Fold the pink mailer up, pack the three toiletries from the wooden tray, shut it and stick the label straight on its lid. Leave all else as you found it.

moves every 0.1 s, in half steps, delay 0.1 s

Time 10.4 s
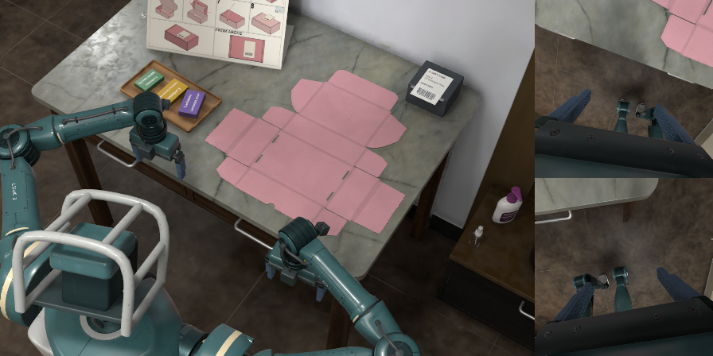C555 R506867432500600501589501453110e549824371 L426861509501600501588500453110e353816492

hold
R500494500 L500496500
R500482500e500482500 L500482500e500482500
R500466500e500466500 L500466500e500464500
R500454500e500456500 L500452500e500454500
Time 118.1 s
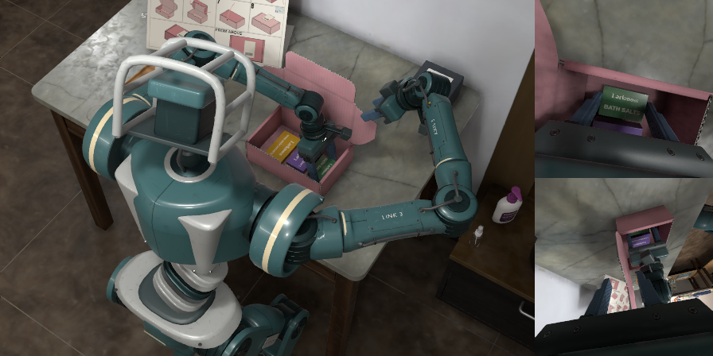C555 R552836534448577538441500419044e582802438 L528891527521597484440500420074e449810557

hold
hold
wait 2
L501468502
L502434504
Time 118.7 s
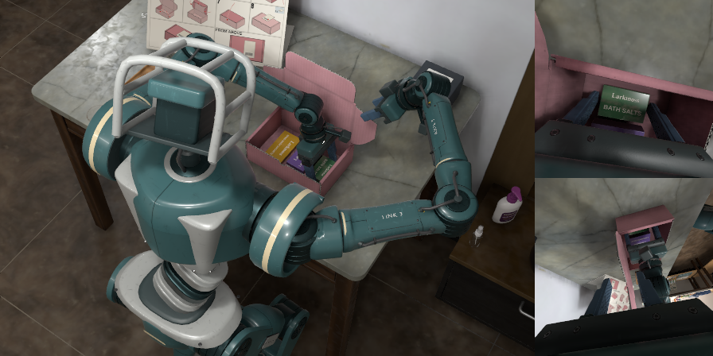C555 R552836534448577538441500419044e582802438 L528893528521597484440500420085e449811557

L502410504
L495406502500500500497e486446508
L480416514499500498500e465446516
L462434528497500497494
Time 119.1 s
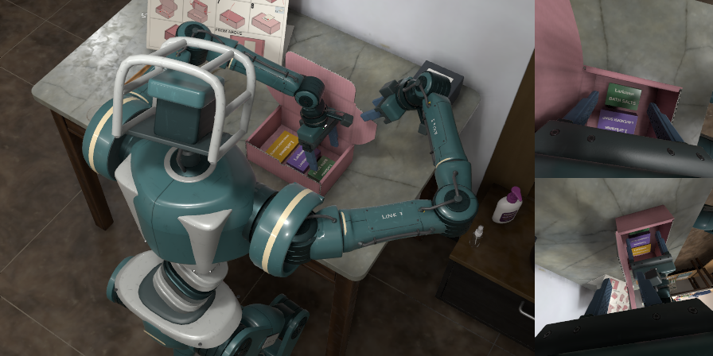C555 R552836534448577538441500419044e582802438 L528876528521597485441500420083e446802559

L442456546497500497500
R497502503 L427470557496500495496
R485524511 L418480562495500494500e392494529
R473546519500500500494 L416480562495500494495e391494521
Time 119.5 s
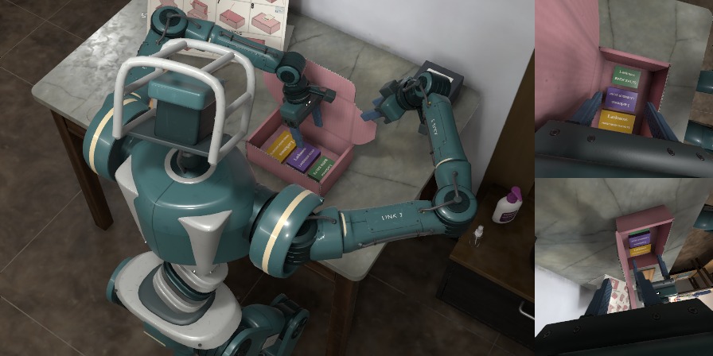C555 R552836534448577538441500419044e582802439 L518865536523596483441500419073e431797565

R469552523 L419480563495500494500e396502512
R471548522500500500483 L418482562493500494495e399506504
R473540519 L416482562493500494500
R478534514500500500484 L416480562495500494495
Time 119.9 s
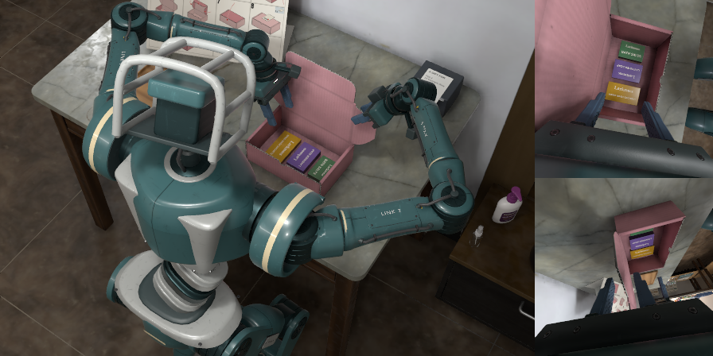C555 R546846539448577538441500419029e581805443 L498860551529593479441500419063e407797568

R486520508 L418482562495502494500
R495508504502500499483 L423482564495502494497
L442482566496500495500e452500487
L470484569496500495500
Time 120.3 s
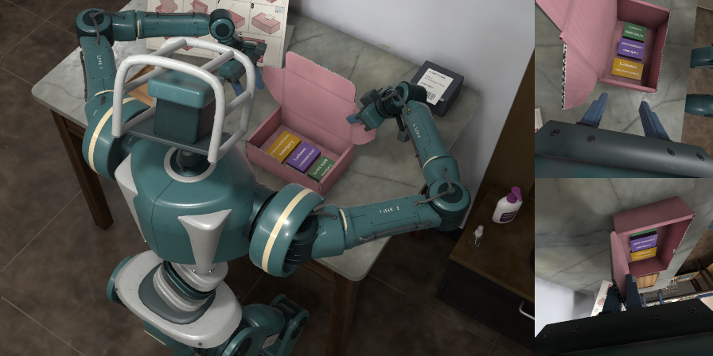C555 R543851541448577538441500419004e580807445 L480856565534591475440500420055e388799565

L512488574496500495500
L544492577496500495500
L562494577496500495500
L568494572496500495500e592500513
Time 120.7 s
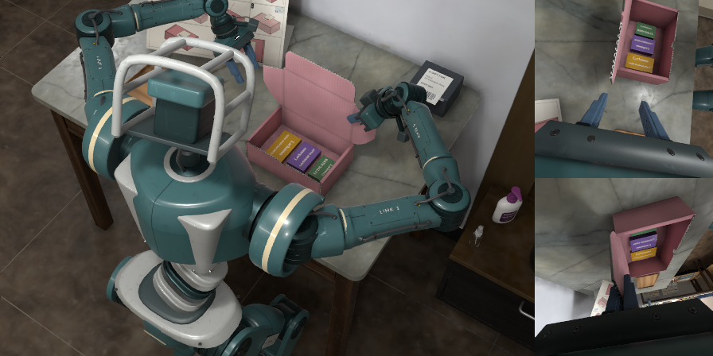C555 R543851541448576538441500419003e580807445 L481853581537588472440500420055e391800566

L571496545498498495500e586502511
L567494511e563504504
L541498479501500497500e525502502
L514500458498500496500e487500500
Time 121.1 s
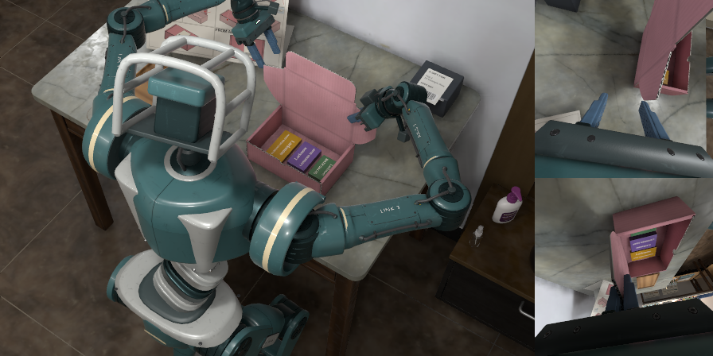C555 R543851541448577538441500419003e580807445 L495852591540586470441499420055e409801568

L491498451495498494500e457498498
L481498449493498490500
L489494448492500486500
L501492445488502483503
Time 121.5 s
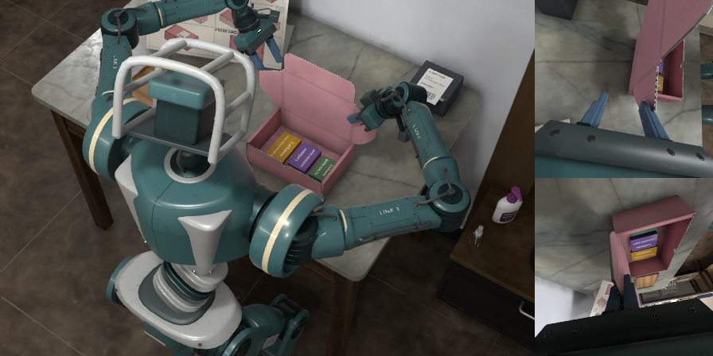C555 R543851541448577538441501419003e580808445 L495852583543584468441500419055e402801567

L516492444485500481500
L526494446481500478492
L535492451481500478500
L538490458484500479478e502520499
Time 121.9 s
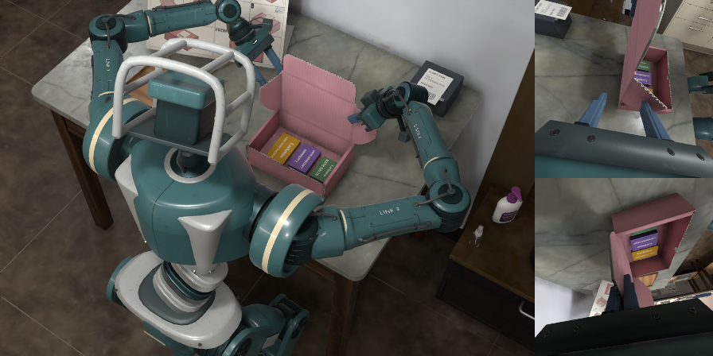C555 R543850540447576538442500419003e580808445 L497851570555573460441500419057e396806567

L536492473487500482500e509516500
R498500501500502500500 L531496486489500485479
L525498497491500491500
L524496500495500494490
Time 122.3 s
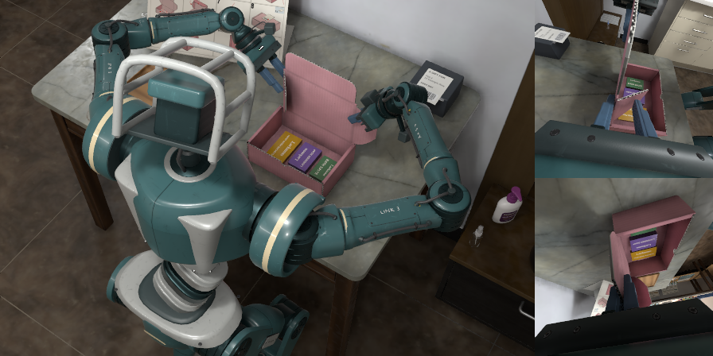C555 R543851541448577538441500419003e580807445 L503849564563562454441500419031e397810567

L522496501498500495490
L519496502499500498483
L512498501
hold
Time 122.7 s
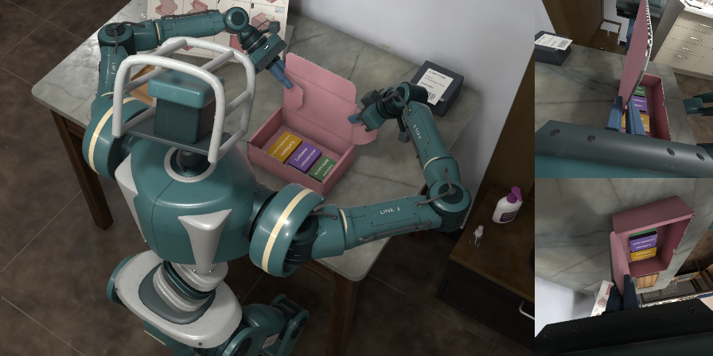C555 R543851540448577538441500419003e580807445 L508849565566558452441500419007e401811567

L504500500
R495500502500500500513 L504502500
L504504498
L502506499
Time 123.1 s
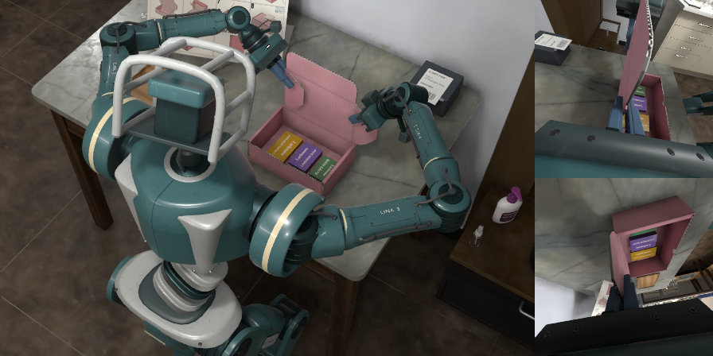C555 R543851541448576538441500420007e580807445 L509849565565558451440500420006e401812567

R500500500
hold
hold
R526502484497500497512
R552504465495500494523
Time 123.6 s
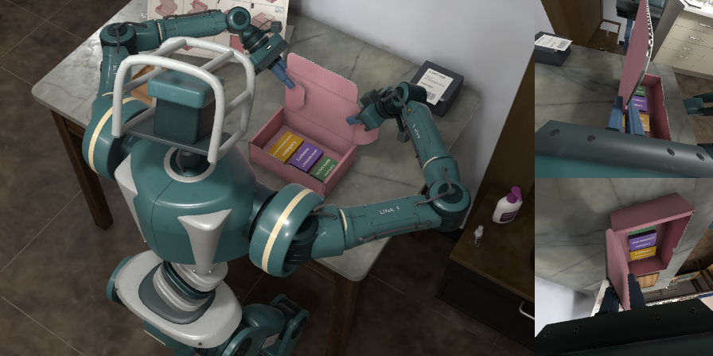C555 R543851541448577538441500420016e580807445 L509849565566557451440500420006e401812567

R575504448494500492500
R583506445494500492519
R582504467491500491500
R572502500491500489508
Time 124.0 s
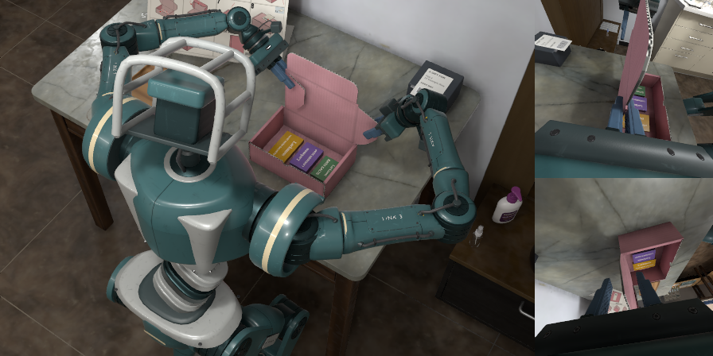C555 R557851531453581535441500420047e582807436 L509849565566557451440500420006e401812567

R549498539492500488500
R520496563493500490500
R482496552e488486556
R455500523500500500500
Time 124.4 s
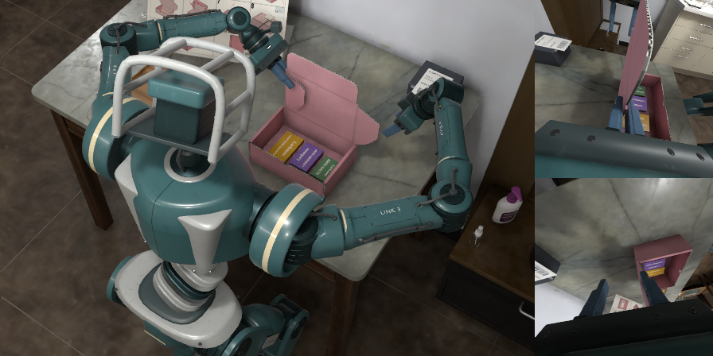C555 R568851537459586530441500420055e580805446 L509849565566557451440500420006e401812567

R451498489504500505500
R455500468506500508500
R453496469510500513500
R446494478512500517503
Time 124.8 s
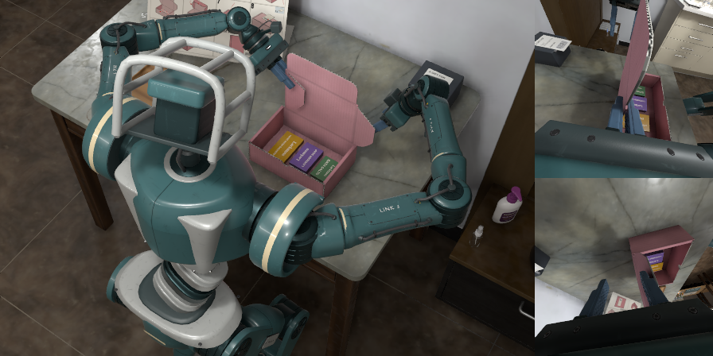C555 R559851536457584532440500420055e581805444 L509849564565557451440500420006e402812567

R440492494514500520500
R441490505514500522493
R443490515515500524500
R447492524517498523483
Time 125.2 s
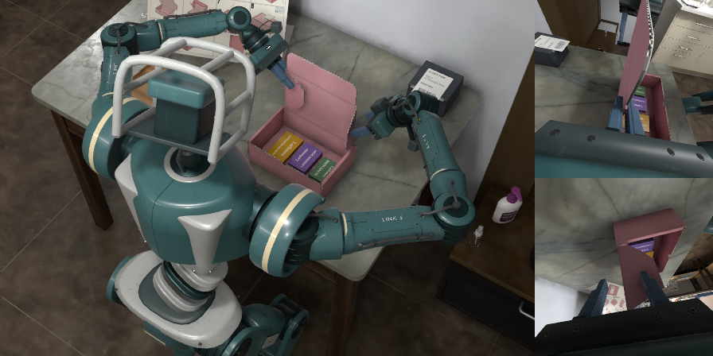C555 R548850534448576539440501420057e582808437 L509849564565557450439500421006e402812567

R460496527514498520500 L499506503500498500500
R475496527509500516479
R485496525508500512500
R488496523506500508490
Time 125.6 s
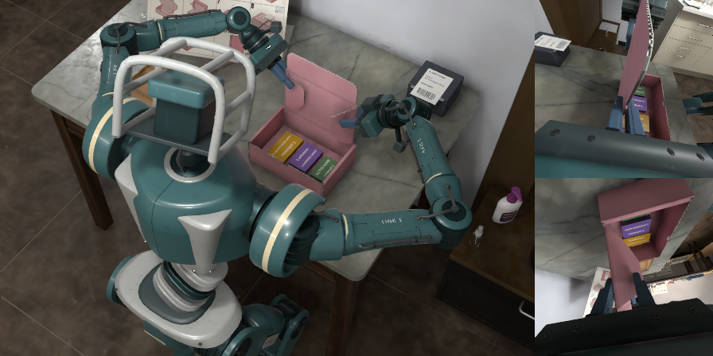C555 R539848539437562546441500420033e581813439 L509849564565557451440500420006e402812567

R493496523504500505490
R496496520501500502532
R498496510
R504496500500500500500
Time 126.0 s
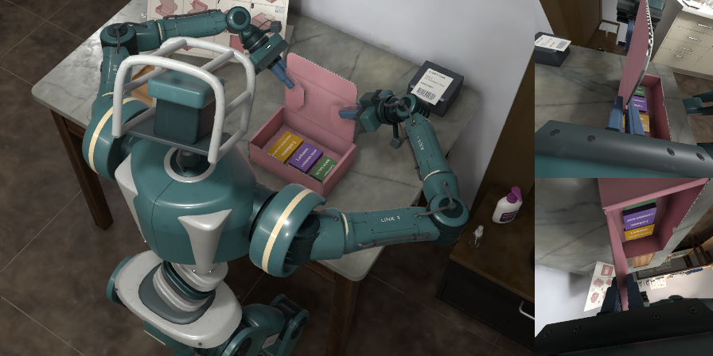C555 R538847544434557549441500420014e580815442 L509849565566557451440500420006e401812567

R512492488e504488489
R517484479
R530466464
R542456457497500497500
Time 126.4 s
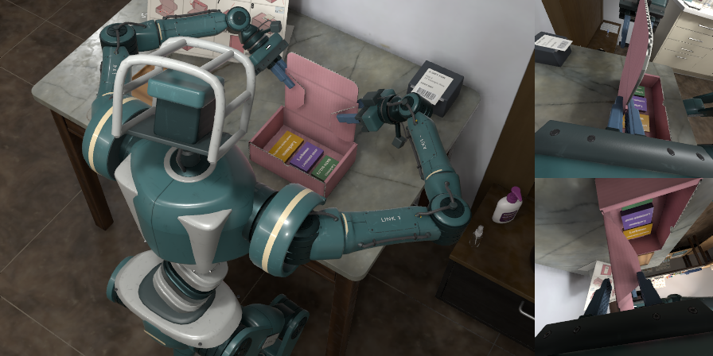C555 R539845541434557549441500419050e581813440 L509849565566557451441500420006e401812567

R544458476491500489500
R538466502485500481500
R532474523481500473500
R528478533480500472504
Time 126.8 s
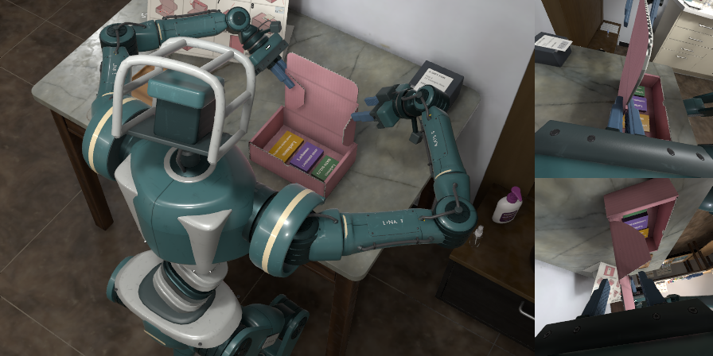C555 R548836536439565545441500420051e582807437 L509849565566557451441500420006e401812567

R526480539478500471500
R525478539477500469500
R509478540477500469500
R489480543478500471500
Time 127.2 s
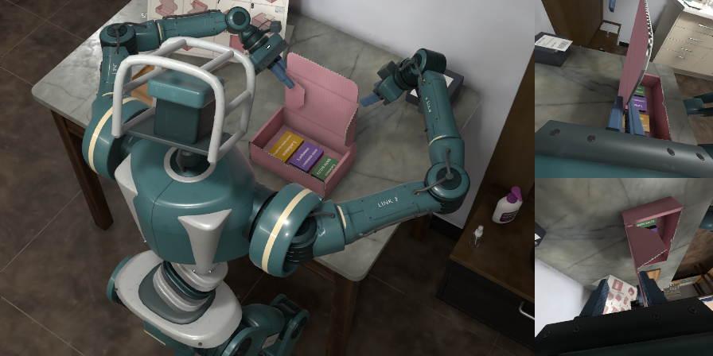C555 R553831544455583533441500419055e578797452 L509849565566557451441500420006e401812567

R463484548479500468500
R440484552479500468500
R430484554480500470500
R430484554480502470500
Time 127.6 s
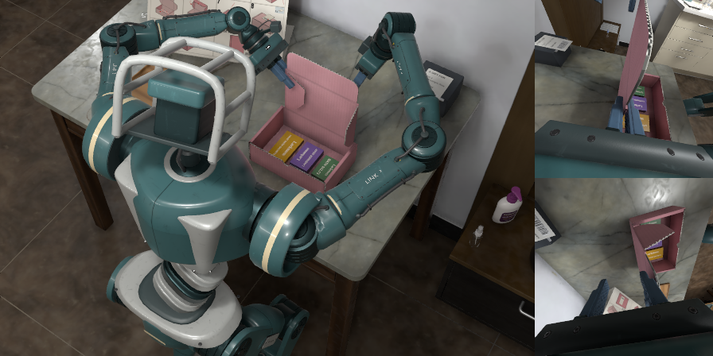C555 R546827554476595518441500419055e567787471 L509849565566557451441500420006e401812567

R435486550480502472500
R443486544482500475500
R460490529488500483500
R476496515496500491500
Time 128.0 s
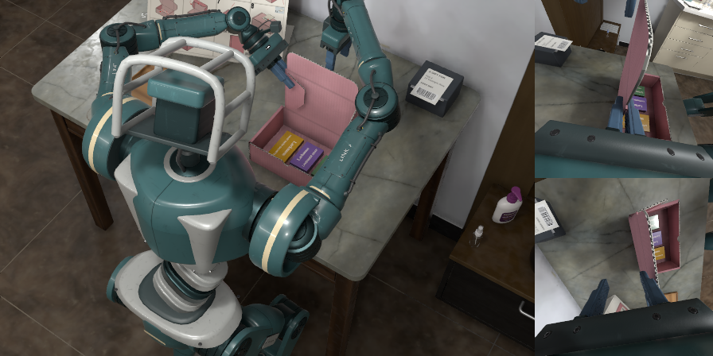C555 R531824564496600503440499420055e544781490 L509849565566557451441500420006e401812567

R492498506500500496500
hold
hold
hold
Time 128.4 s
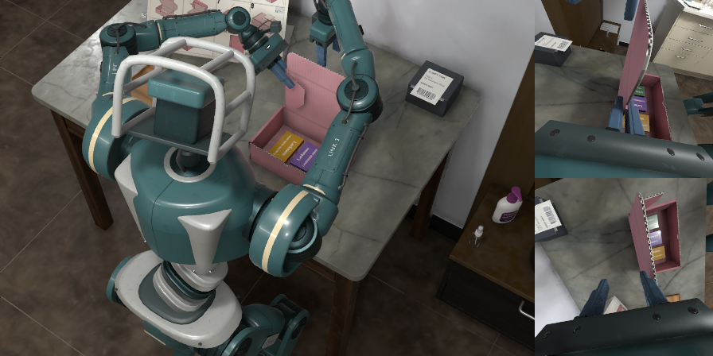C555 R528824566500600500440501420055e539781493 L509849565566557451441500420006e401812567

hold
R501502502
R502502504
hold
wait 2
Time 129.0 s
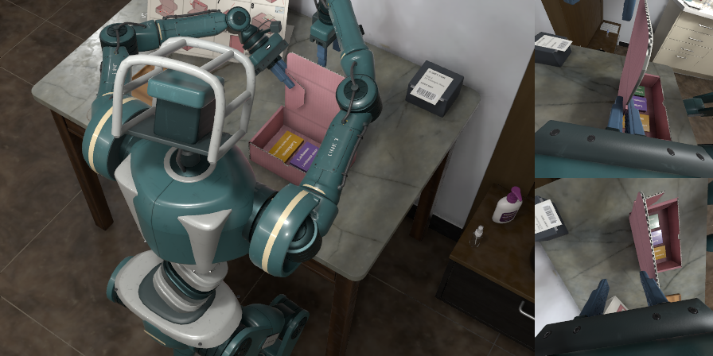C555 R528824567500600501440501420055e538781493 L509849565566557451441500420006e401812567

R491502480498498501500
R480506461498496501500e541484470
R476510456
R475520459
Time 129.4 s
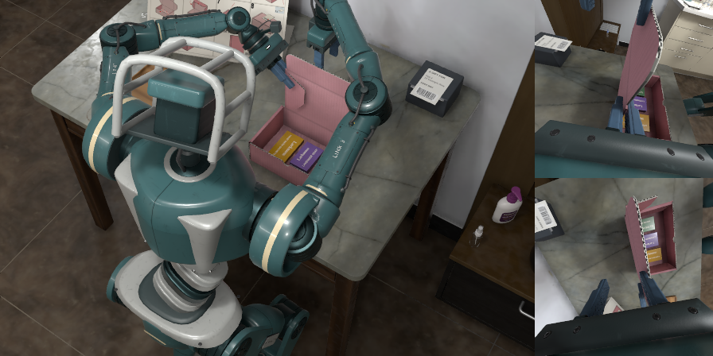C555 R526824562500600501442501419054e543780490 L509849565566557451440500420006e401812567

R476532462498498501500
R481546469
R487554477
R492558482500500500491 L502506504
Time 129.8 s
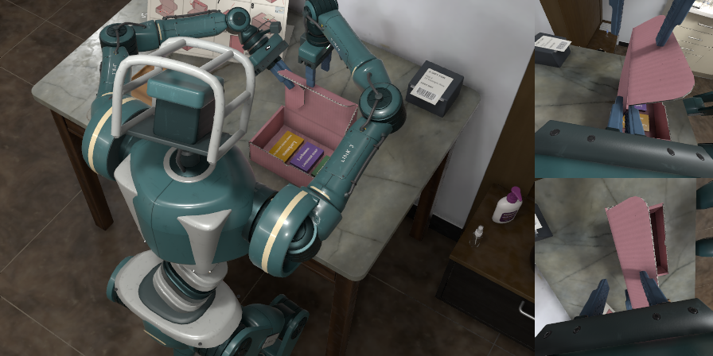C555 R521830554500600500442500418055e549779485 L509849564566557451440500420006e401812567

R494560487
R498556490
R500538496
hold
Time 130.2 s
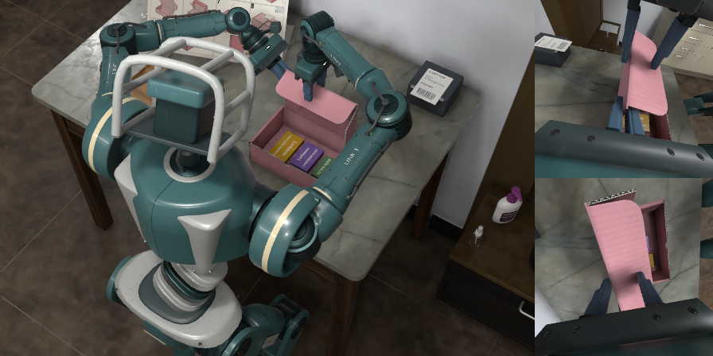C555 R519840552499600501442500419046e553784484 L509849565566557451440501420006e401812567

hold
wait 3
L497504503499498503536
L493502503
L485496505
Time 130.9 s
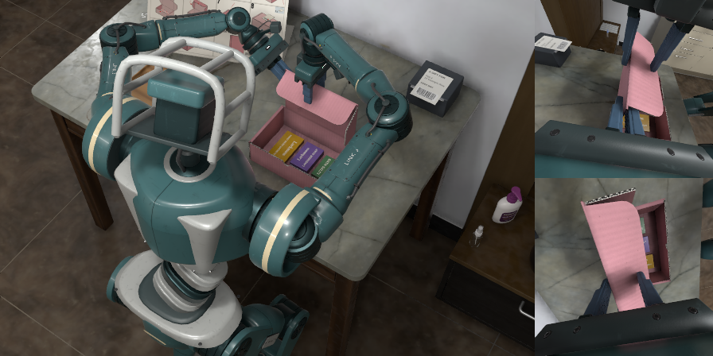C555 R519841551500600501442500418046e553784484 L509849565566557451440500420007e401812567

L476484509
L457468517
L440466518
R503506501499500498500 L443490504498500496500e447492489
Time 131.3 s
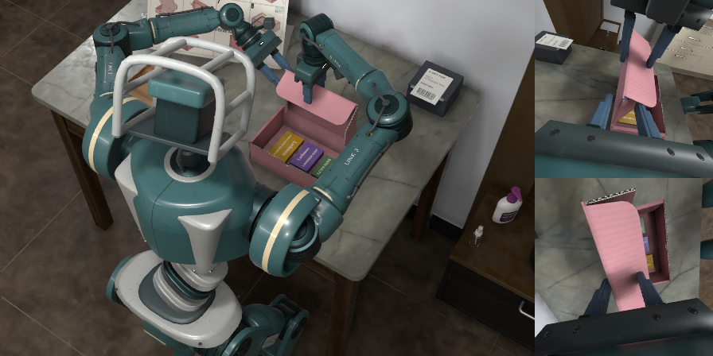C555 R519841551499600500442500418046e553784484 L503846567566558452441500419042e396811566

L452530482498500495500
L464564464496500495500
L468580455496500495500
L471584452495498494500
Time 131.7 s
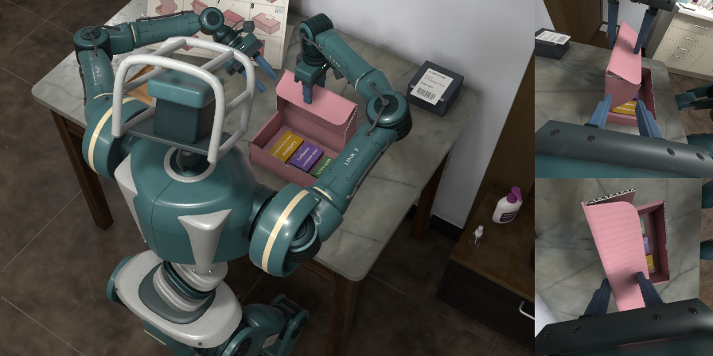C555 R519841551500600500442500418046e553784484 L492850564568555451441500419042e385812563

L474582453495498494500
L491568460e489526490
R499506498 L505554472e506516499
R488516483 L510544482
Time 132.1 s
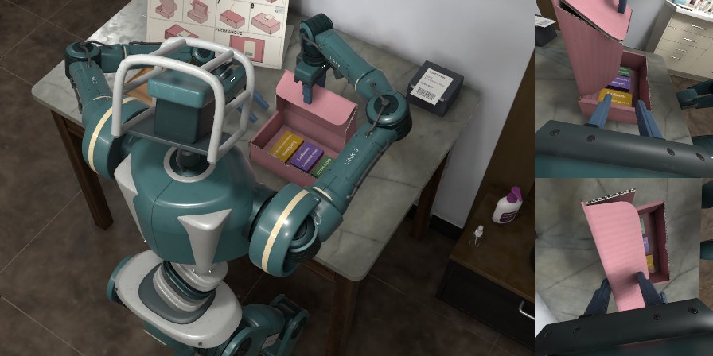C555 R519841551500600500442500418046e553784484 L488867554571550450442500418042e379820560

R476526467500500500504 L506534493500500500500
R471538460 L504520498
R474546461500500500507 L501510502500500500497
R476552467502500499500
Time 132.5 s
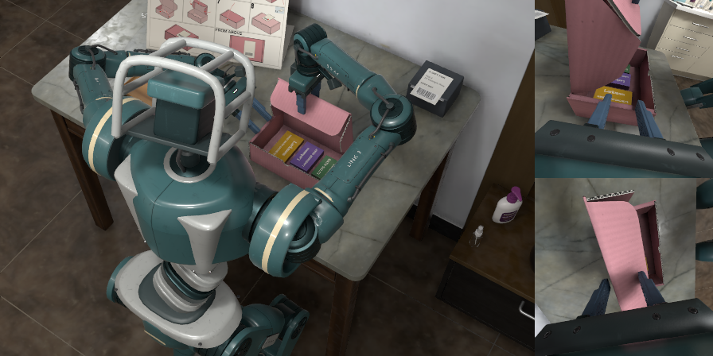C555 R514845545500600500442500418050e556785482 L489873551571550450442500419042e381823560

R478556471505500496504e505508498
R482556475515500489500
R485556476519500485497
R492538488515500489500
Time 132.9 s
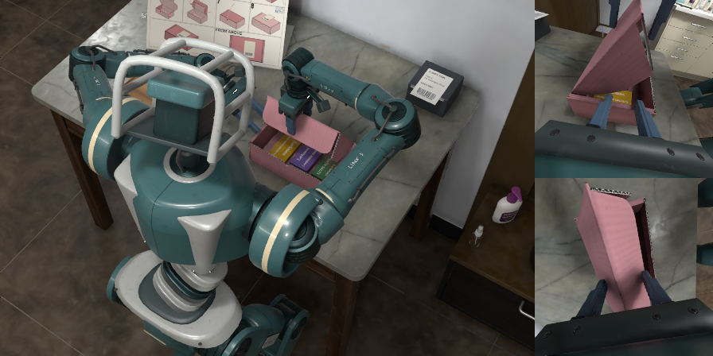C555 R509855538504600506443507418061e557786481 L489873551571549449442500419039e381823560

R501520497505500496490
R503510503500502500500
R504508505498502501504
hold
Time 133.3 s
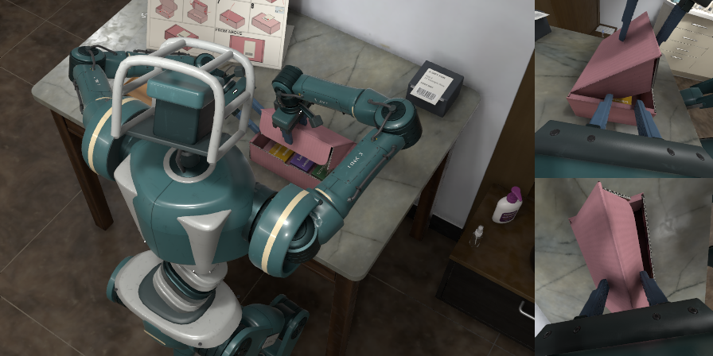C555 R508859536509599513443516419055e557786481 L489873551571549450442500419039e381823560

hold
hold
R502528499509502491507 L502510499
R497542493521500484509 L504510498
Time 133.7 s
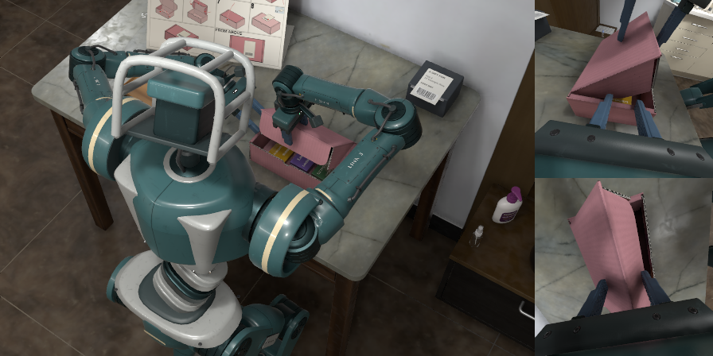C555 R508860536509599513443516420063e557786481 L489873551571549450442500419039e381823560

R497548493523500483500
R498546495517500488496 L501504502
R490528487500500500500 L482476515
R482510475485500511506 L460442529
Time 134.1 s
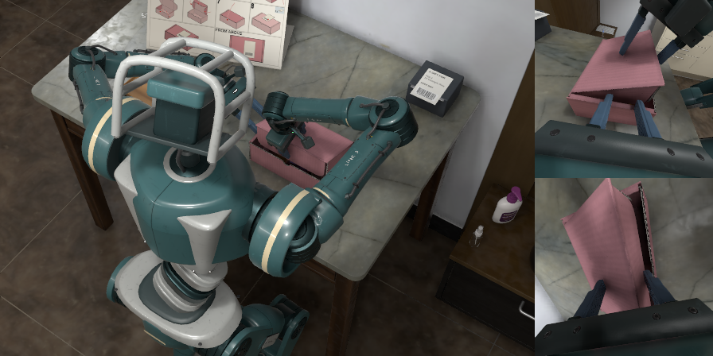C555 R507869534519594527445533423066e555787483 L488873552571550450442500419039e381823560

R478506471475500518500 L445424538
R481512473472500520513 L445430538
R487518482470500520500 L465458525e476476491
R492524486473500519500 Le492490497
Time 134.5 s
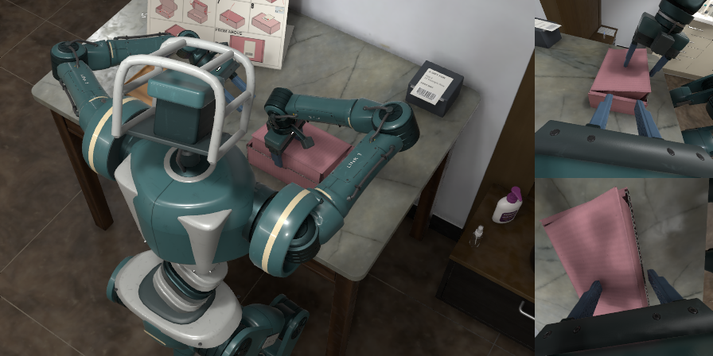C555 R503870529507599510443513419080e557790483 L478858559571550450442500418039e372816557

R494530492483500512500
R497532497
R499522498 L500500500
hold
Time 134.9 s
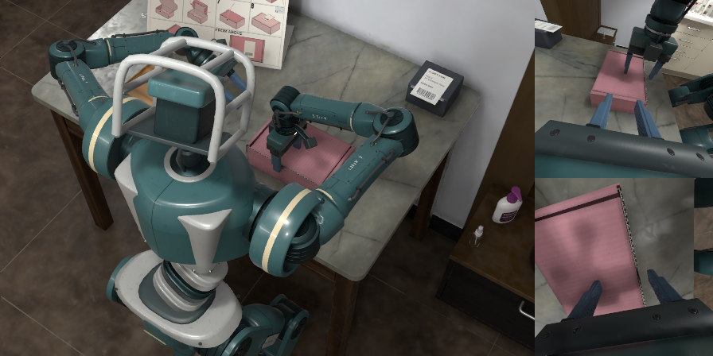C555 R502875527501600501442501419080e558796483 L477858559571550450442500419039e371815557

hold
hold
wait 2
L502502504
hold
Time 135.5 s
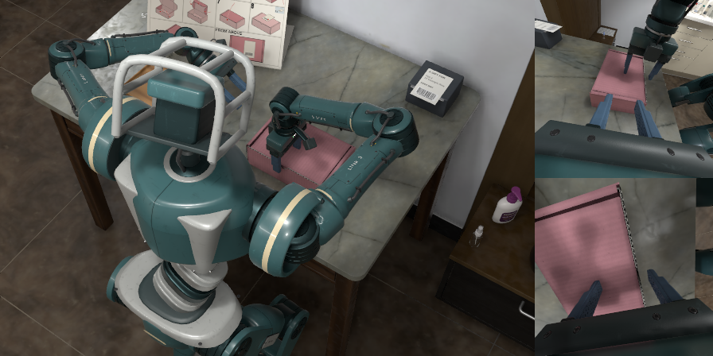C555 R502875527501600502442503419080e558795483 L477858560571550450442500419039e371815557

hold
hold
R500478500495500504500 L507502521511492506500
R506446504496500506492 L513504543524482509500
R530440517502500510500 L514504551529478511500
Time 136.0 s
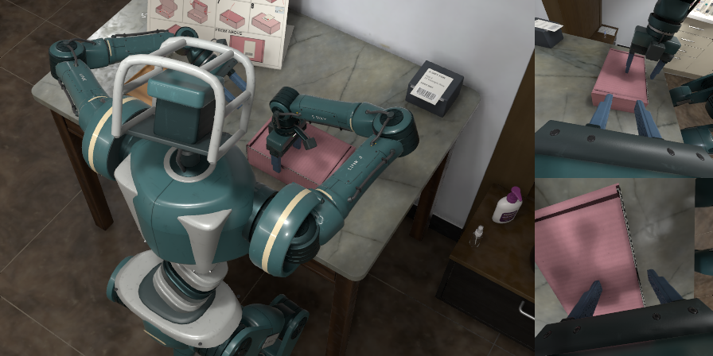C555 R502873527501600501442501419080e558795483 L478858562571553453444502417039e371815557

R554460528508500514488e537488457 L515504548531478510500
R573480539514500520500 L518504549532478512500e508476507
R587492546514500522487 L515506548530478513500e510474508
R591498546515498524500 L514506551529478511500e513476509
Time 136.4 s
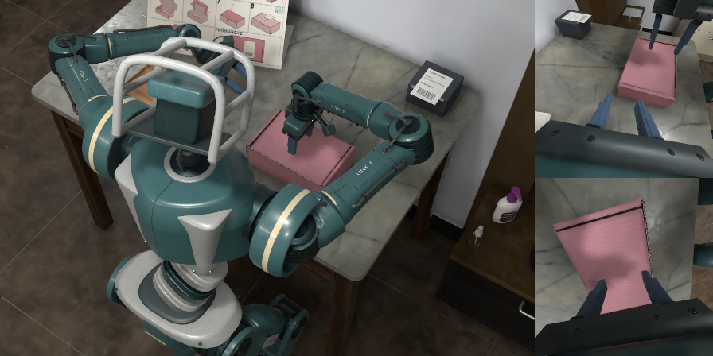C555 R512864533490599507442500418062e566793474 L481859572572566478457517411039e372811558

R592498548517498523487 L514506551529478511500e518484510
R590498549517500523500 L514504551529478511500e520488511
R591496551518500525487 L514504551532478512497e526486513
R590498549517498523500 L514506551532476512500
